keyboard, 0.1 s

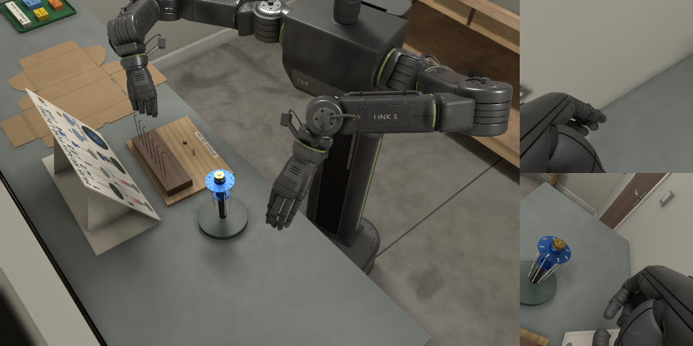R -264 854 932, 1 100 0, 34 -1 -94, 5, tips 15 27 90, 15 52 92, 5 36 62, -8 34 55, -18 33 50. L 54 807 610, 0 100 0, 59 0 81, 81, tips 13 10 103, 18 -89 104, 3 -90 105, -11 -90 102, -24 -88 86. Base. Camera 1155, 0 76 65, 100 0 0

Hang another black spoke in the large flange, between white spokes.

R> x1 B 0 -1 -0.2
